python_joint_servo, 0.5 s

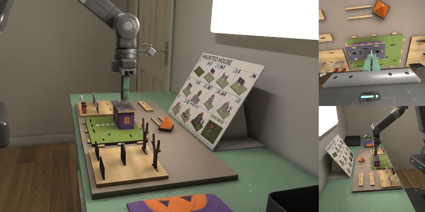R joints 11 39 88 0 53 -1, 530 -158 140, 0 0 -100, -17 -99 0, 3. Torso joints 477. Base. Camera 165 -1072 366, 46 85 -26, 88 -47 4
arm.servo_j([0.193, 0.685, 1.536, 0.002, 0.920, -0.021])
arm.gripper.move(0.003)
torso.move(0.477)
base.move(0.000, 0.000, 0.000)

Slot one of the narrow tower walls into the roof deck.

arm.servo_j([0.191, 0.686, 1.540, 0.003, 0.914, -0.018])
arm.gripper.move(0.000)
